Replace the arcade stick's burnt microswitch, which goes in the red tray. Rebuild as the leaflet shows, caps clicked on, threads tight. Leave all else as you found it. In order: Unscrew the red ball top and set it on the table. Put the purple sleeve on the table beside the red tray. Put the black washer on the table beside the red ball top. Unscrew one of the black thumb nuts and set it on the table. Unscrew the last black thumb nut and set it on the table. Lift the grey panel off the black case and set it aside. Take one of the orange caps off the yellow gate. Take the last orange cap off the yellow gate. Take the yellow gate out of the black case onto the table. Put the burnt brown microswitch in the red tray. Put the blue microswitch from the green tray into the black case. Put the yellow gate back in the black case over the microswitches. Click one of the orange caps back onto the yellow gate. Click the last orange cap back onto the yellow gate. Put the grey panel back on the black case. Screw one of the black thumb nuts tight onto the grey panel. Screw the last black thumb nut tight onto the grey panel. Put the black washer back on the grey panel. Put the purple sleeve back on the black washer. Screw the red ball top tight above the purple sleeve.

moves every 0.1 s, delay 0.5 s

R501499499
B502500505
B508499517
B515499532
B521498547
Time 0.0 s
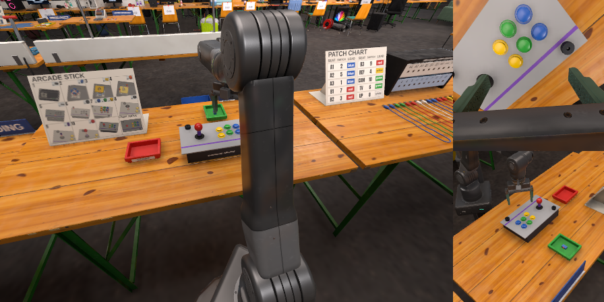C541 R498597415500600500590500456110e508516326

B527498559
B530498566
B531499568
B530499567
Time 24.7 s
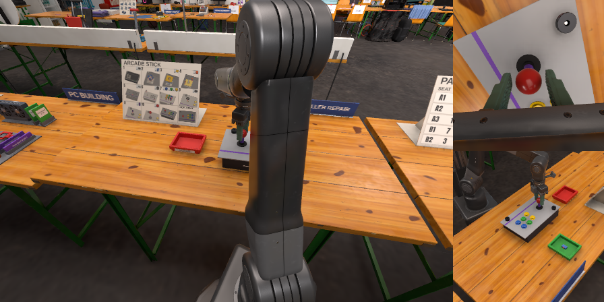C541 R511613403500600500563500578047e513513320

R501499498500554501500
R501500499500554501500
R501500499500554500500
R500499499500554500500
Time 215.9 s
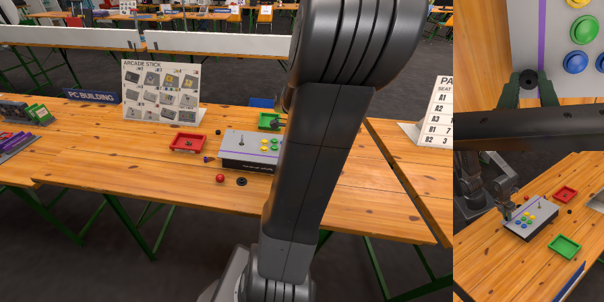C541 R555623377500600500531500595024e526509308

R500500498500554500500
R499500498500554500500
R499500498500554500500
R499500499500554501500
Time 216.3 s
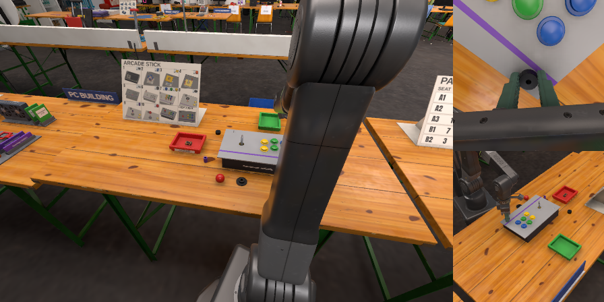C541 R555623377500600500591500541024e526509308

R499500499500554501500
R500500499500554500500
R500500499500554500500
R500500499501554500500
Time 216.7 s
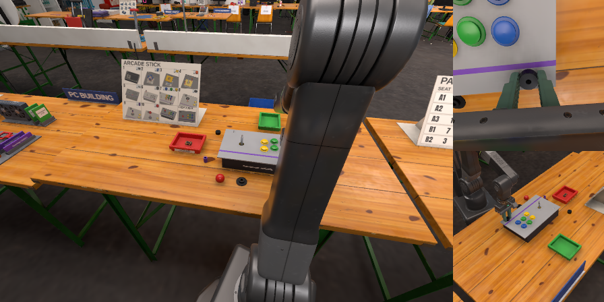C541 R555623376500600500592500461024e526509308

R500500499501554500500
R500500499500555500500
R500500499500555500500
R500500499500551500515
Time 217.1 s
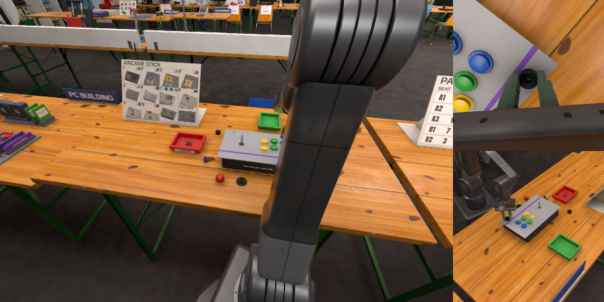C541 R555623376500600500535500406023e526509308

R499500499500533500512
R499500499501513500500
R499500499500503500500
R500499499
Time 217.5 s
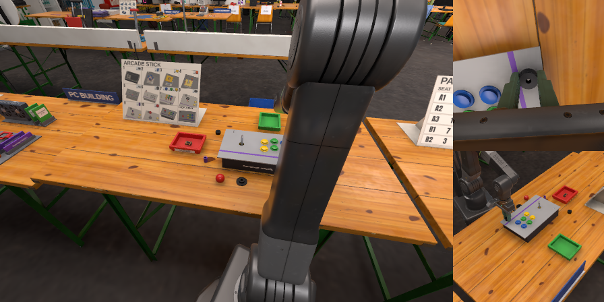C541 R555623377500600500454500411023e526509308

R500499500500500500500
hold
hold
hold
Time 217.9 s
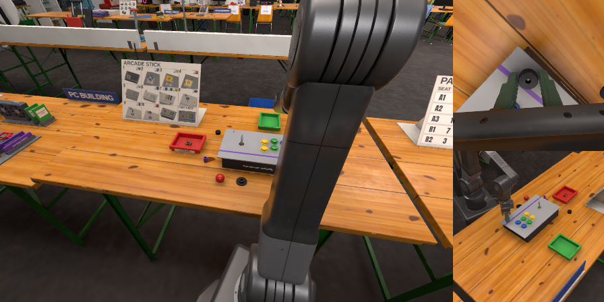C541 R555623376500600500423500437038e526509308

R500500499500477500500
R500500499500454500500
R500499499500447500500
R500499499500446500500
R500500499500446500500
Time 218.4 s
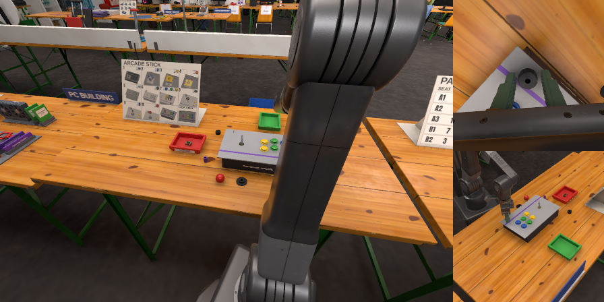C541 R555623376500600500422500437035e526509308

R500500500500446500500
R500499500500446500500
R500499499500446500500
R500500499500446500500
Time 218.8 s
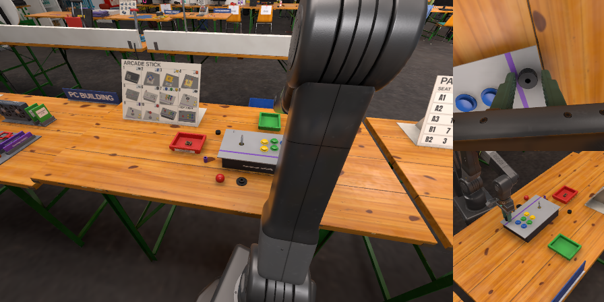C541 R555623376500600500486500401035e526509308

R500500499500446500500
R500500500500446500500
R500499500500446500500
R500499499500446500500
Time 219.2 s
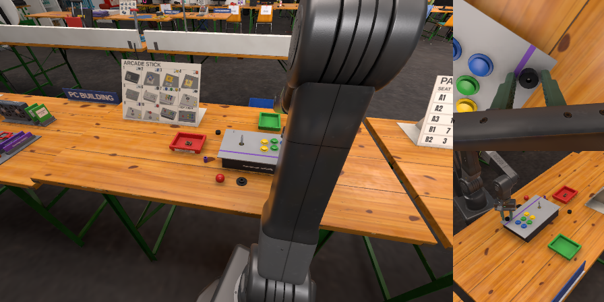C541 R555623376500600500563500422035e526509308

R500499499500446500500
R500500499500446500500
R500500499500446500500
R500500499500445500500
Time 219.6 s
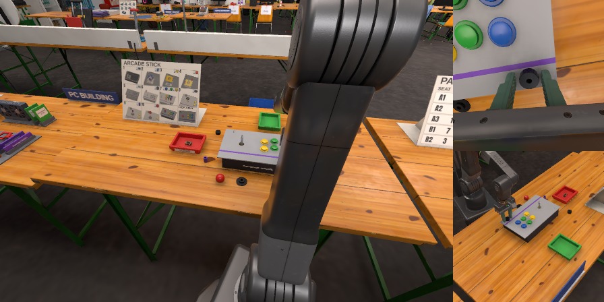C541 R555623377500600500600500494035e526509308

R500499500500445500500
R500499500500446500500
R500500499500446500500
R500500499501446500500
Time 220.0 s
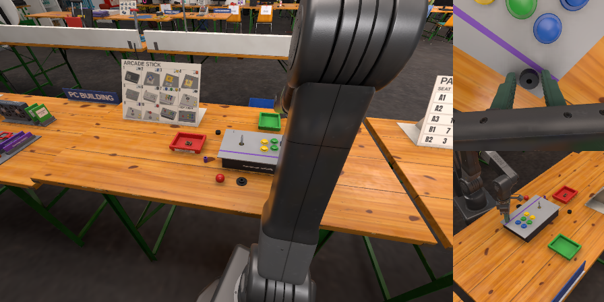C541 R555623376500600500573500569035e526509308

R500500499501446500500
R500499499500446500500
R500499499500450500480
R500500500500467500500
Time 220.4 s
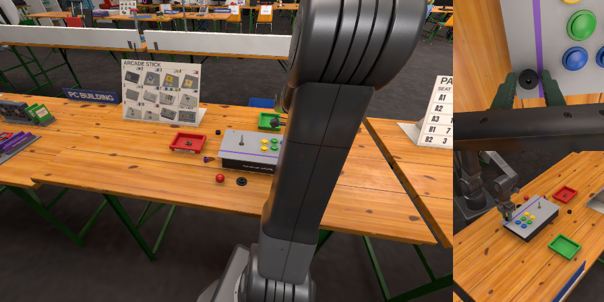C541 R555623376500600500498500600035e526509308

R500500499500486500500
hold
hold
hold
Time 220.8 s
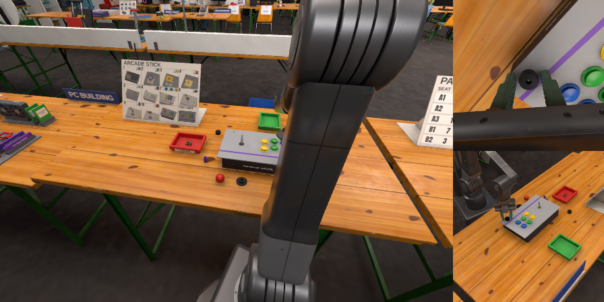C541 R555623376500600500427500568035e526509308

hold
hold
R500499499500521500500
R500499499500542500500
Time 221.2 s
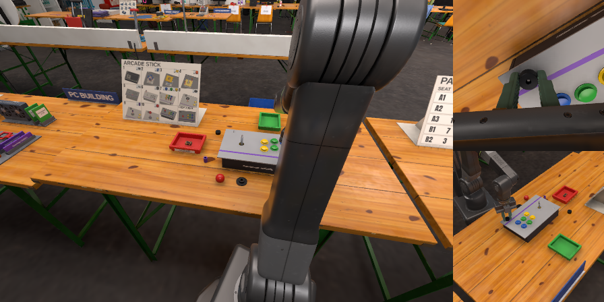C541 R555623376500600500419500559025e526509308

R500499499500549500500
R500499499500549500500
R500499499500550500500
R500499499500550500500
R500499499500550500500
R500499499500550500500
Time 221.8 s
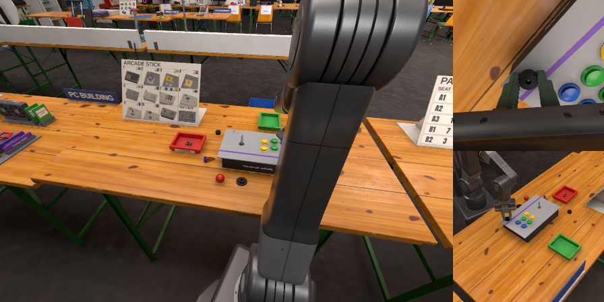C541 R555623376500600500457500590025e526509308

R500499499500550500500
R500499499500550500500
R500499498500550500500
R500499498500549500500
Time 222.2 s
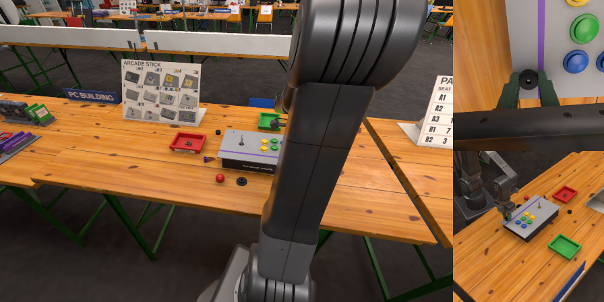C541 R555623376500600500531500595025e526509308

R500499498500549500500
R499499498500550500500
R499499498500550500500
R499499498500550500500
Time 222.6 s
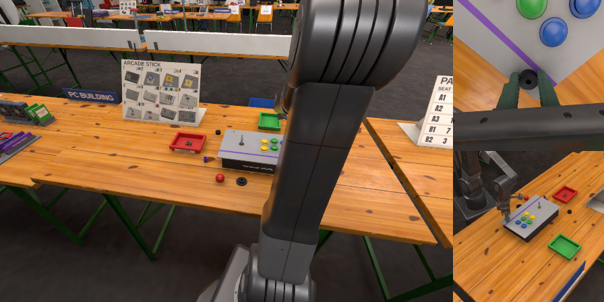C541 R555623376500600500588500547025e526509308

R499499498500550500500
R499499498500550501500
R499499498500550501500
R499499498500550501500
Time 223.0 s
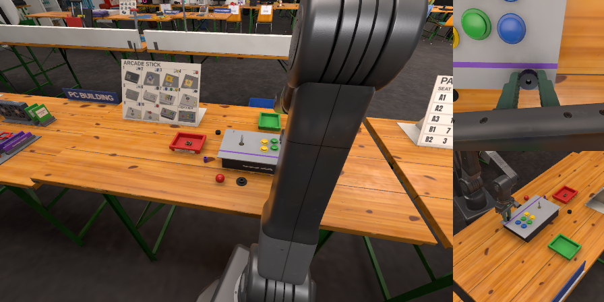C541 R555623376500600500597500474025e526509308

R499499499500550500500
R499499499500548500500
R499499499500540501500
R499499499500531501500
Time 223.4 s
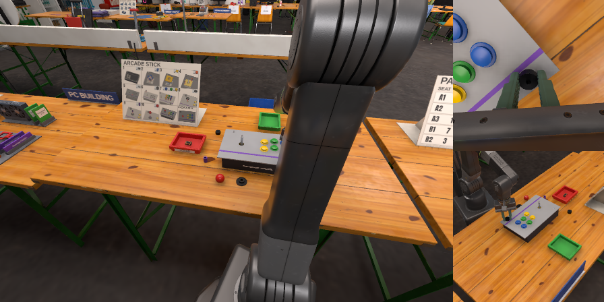C541 R555623376500600500552500415025e526509308

R499499499500527500500
R499499499500526500500
R500499499500526500500
R500499499500526500500
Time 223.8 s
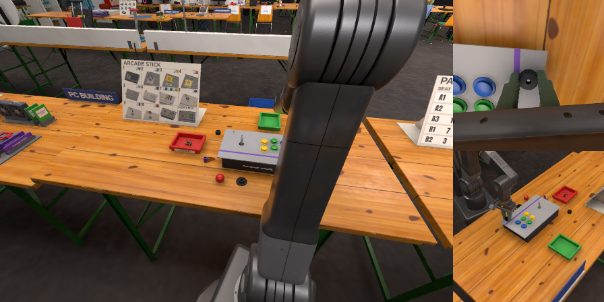C541 R555623376500600500485500401025e526509308

R500499499500526500500
R499499499500525500500
R499499499500516500500
R500499499500506500500
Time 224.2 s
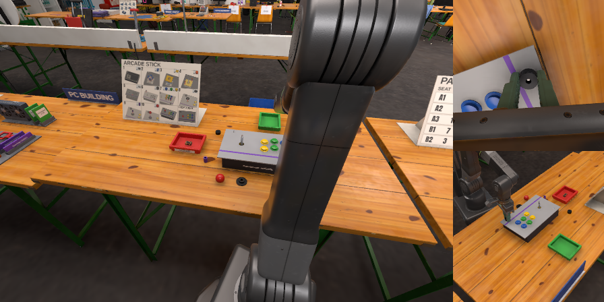C541 R555623376500600500448500415023e526509308

hold
hold
R500499498500501500515
hold
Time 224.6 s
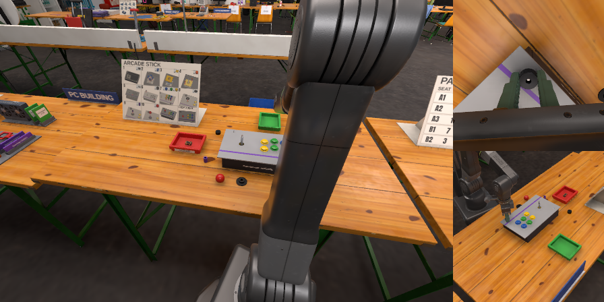C541 R555623377500600500424500436023e526509308

hold
hold
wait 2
R499493500
R499482500
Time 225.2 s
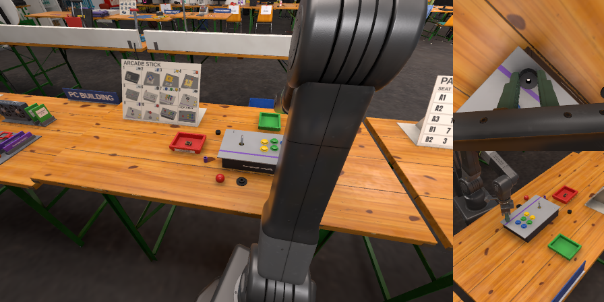C541 R555623376500600500423500436036e526509308

R497478504500495500500
R492484511500486500500
R484492522500474500500
R477497533500461500500
R471500538500454500500
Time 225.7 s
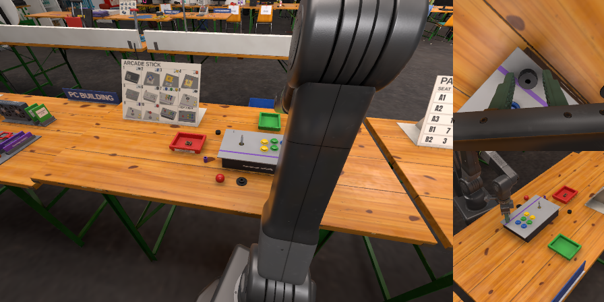C541 R555621376500600500423500437038e526508306

R469500539500451500500
R468500538500451500500
R467500537500451501500
R466500536501450501500
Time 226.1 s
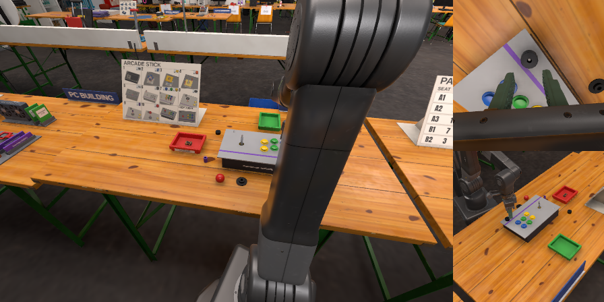C541 R550615384500600500444500417038e524509310

R465499535501450500500
R464499534501451500500
R463500532500451501500
R462500531500451501500
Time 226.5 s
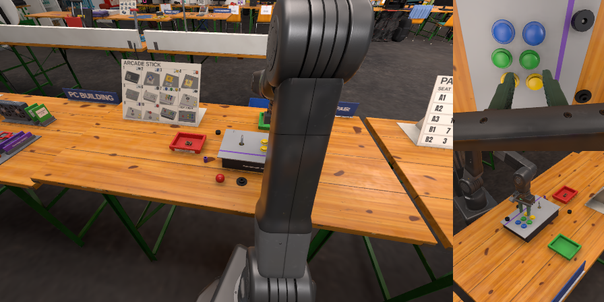C541 R536615401500600499515499401038e520514322

R461499530501450500500
R460499529501450500500
R459499528500451500500
R459500526500451500500
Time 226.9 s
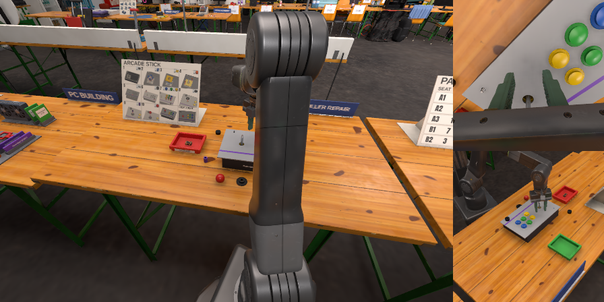C541 R520615416500600500579500439038e514519333

R460502523501451501500
R467509518501460501500
R478518512500475500500
R488524506500488500500
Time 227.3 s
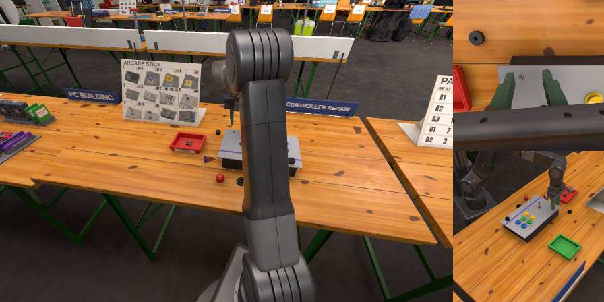C541 R503615430500600500600500510038e506527344

R496525502
R500518499
R501507499
hold
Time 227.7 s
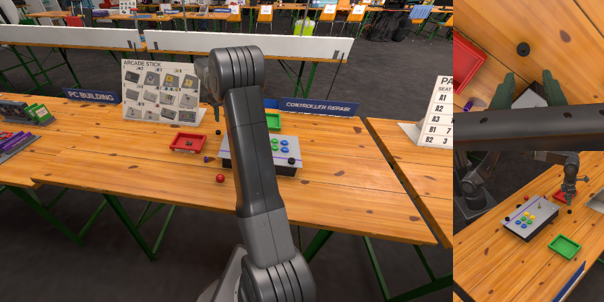C541 R487618439500600500574500568038e498536352

hold
R500499499
hold
R500504499
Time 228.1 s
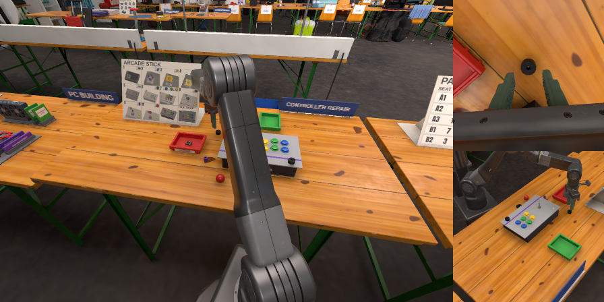C541 R485628441500600500569500572038e497538354

R500512499
R501516498
R501515498
R500513499
R500511499
R500507499
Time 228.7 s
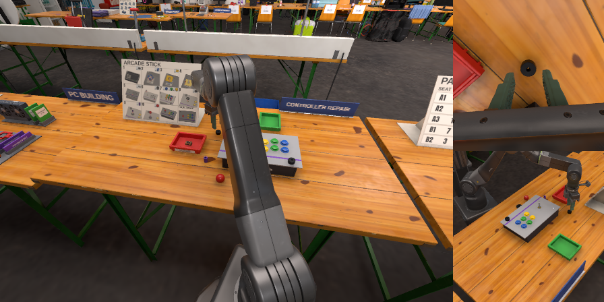C541 R485629441500600500569500572038e497539355

hold
hold
R501499499500499500477
hold
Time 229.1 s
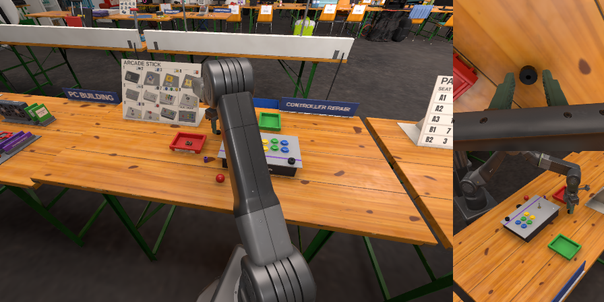C541 R485636441500600500569500572038e496541356

hold
hold
hold
hold
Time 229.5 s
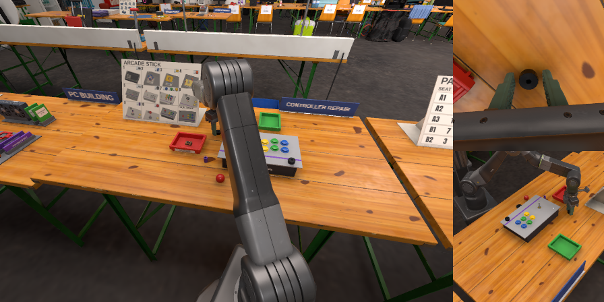C541 R485638441500600500569500572038e496541357

hold
hold
R501498498
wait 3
R500487499
R501474498
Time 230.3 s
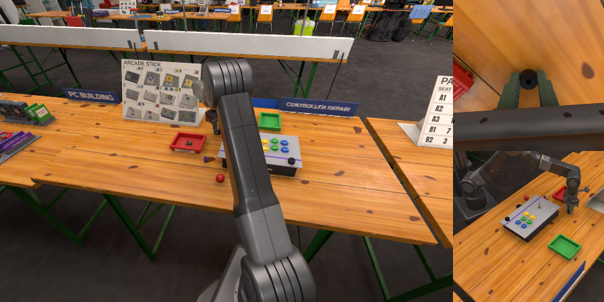C541 R485638441500600500569500573023e496541356

R502461497
R504456495500498500500
R507461492500487500500
R511471488500474500500
R512480487500464500500
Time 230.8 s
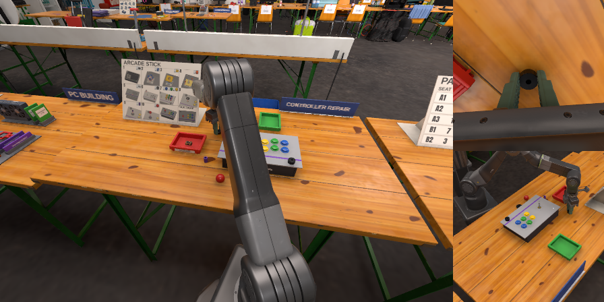C541 R485634440500600500569500573023e497539355

R512486487500457500500
R513489486500454500500
R514490485500454500500
R515491484500454500500
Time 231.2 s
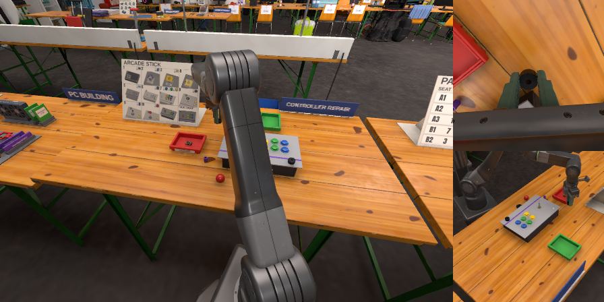C541 R487618438500600500558500582023e500533349

R515492483500453499500
R516492483500453500500
R515493484500454500500
R512497487500458500500
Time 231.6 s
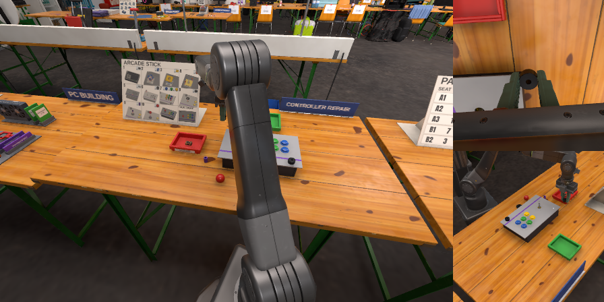C541 R493612433500600500497500600023e503527343

R509501489500465500500
R507509492500479500500
R506514494
R503510496
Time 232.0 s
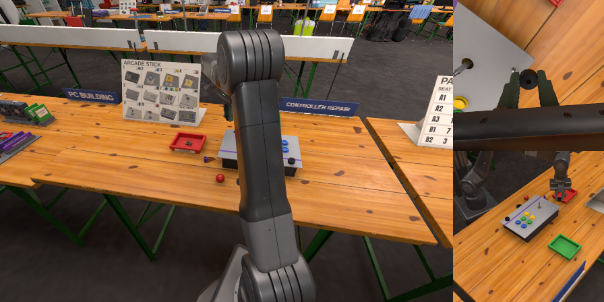C541 R499609426500600500432500574023e507523337

R501502498501500500500
hold
hold
R502507500
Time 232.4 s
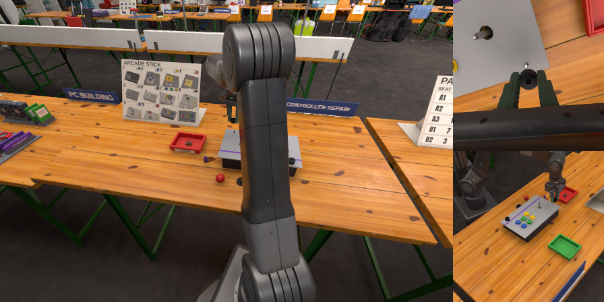C541 R503611422500600500408500539023e508521335

R502514502
R502515501
R501511499
R500507499
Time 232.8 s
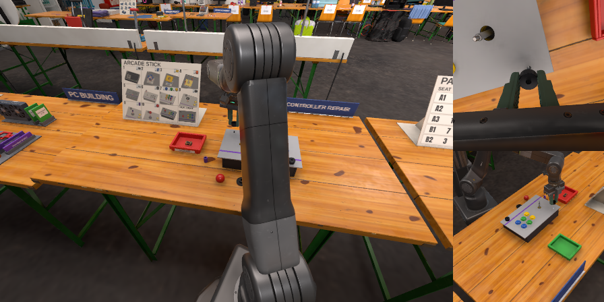C541 R503613422500600500408500539023e508521335

R500506499
R500506499
R501505499
hold
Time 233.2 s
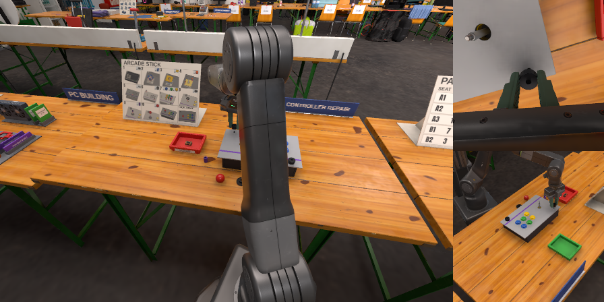C541 R504619422500600500408500539023e508523338

R501500499
hold
hold
R501499499500521500500
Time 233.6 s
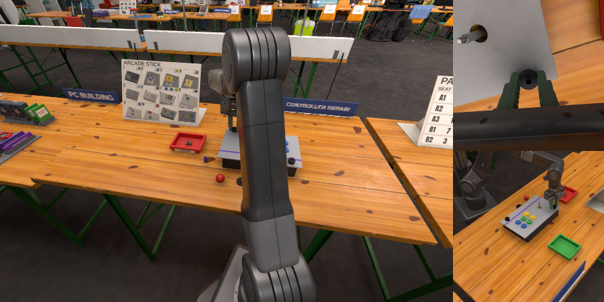C541 R504622423500600500408500539023e508524339

R501499499500544500500
R501499499500552500500
R501499499500552500500
R501499498500552500500
R501499498500552500500
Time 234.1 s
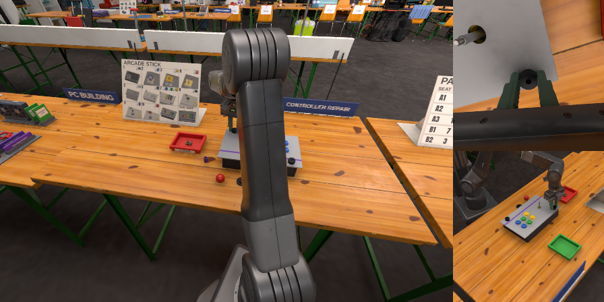C541 R504622423500600500410500543023e508524339

R501499498500553500500
R501499498500553500500
R501499498500552500500
R501499498500552500500
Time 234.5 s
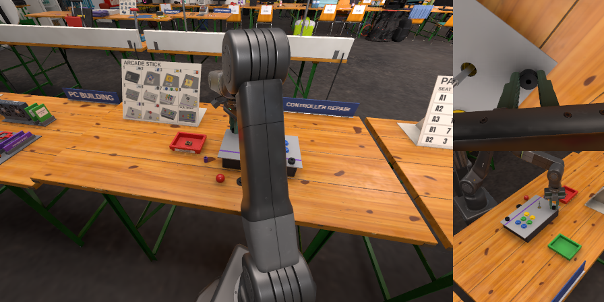C541 R504622423500600500465500594023e508524339

R501499498500553500500
R501499497500553500500
R501499497500552500500
R501499497500552501500
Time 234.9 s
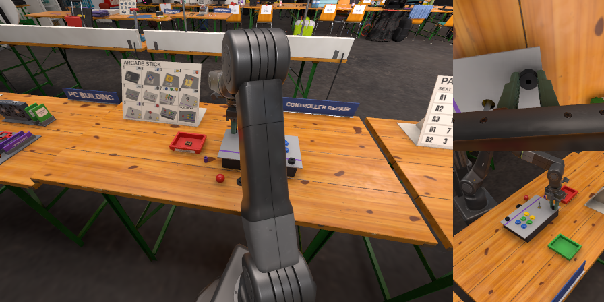C541 R504622423500600500542500591023e507524339

R501499497500552501500
R501499497500553500500
R501499497500553500500
R500499497500552501500
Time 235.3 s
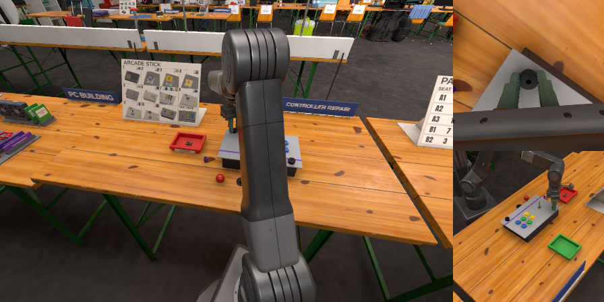C541 R504622423500600500594500533023e507524339

R500499497500552501500
R500499497500553501500
R500499497500553501500
R500499498500552500500
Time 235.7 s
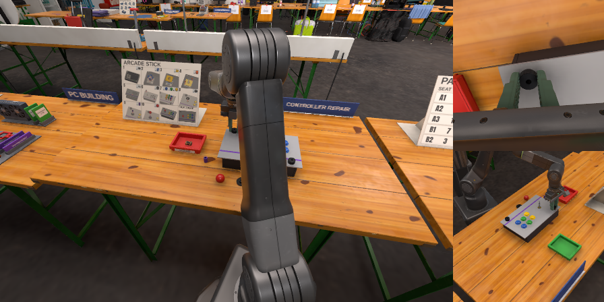C541 R504622423500600500590500456023e507524339

R500499498500552500500
R500499498500549501514
R500499498500532500512
R500499498500513500500
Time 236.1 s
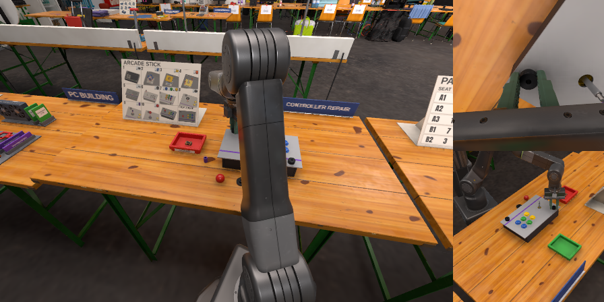C541 R504622423500600500532500405023e507524339

hold
hold
R500499499500500500500
hold
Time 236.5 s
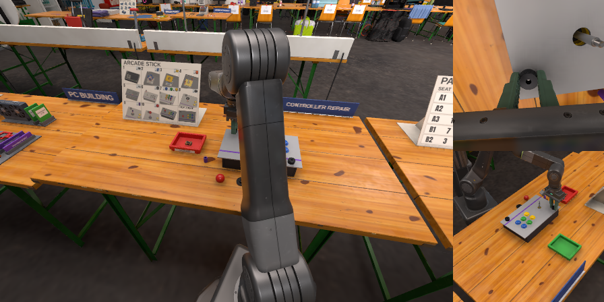C541 R504622423500600500460500408024e507524339

hold
hold
R501499499500477500500
R501499499500455500500
